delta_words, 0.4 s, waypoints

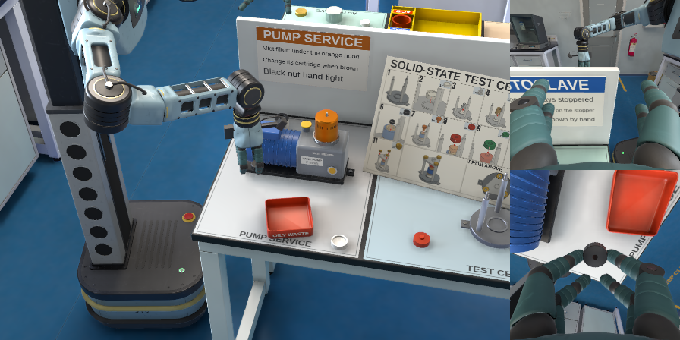R -64 1122 1268, 0 100 0, 15 0 -99, 25, tips 19 -20 131, 19 21 131, -19 15 129, -19 -14 129. L -16 957 1745, -24 11 -96, -97 1 25, 112, tips 19 66 131, 19 -66 131, -19 -66 131, -19 66 131. Base. Camera 2050, -3 67 74, 100 5 0

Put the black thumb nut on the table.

R left 67 down 72 near 32 cw 1 close 15t500505499i501492498m500500500r500500500 L right 0 B500500500
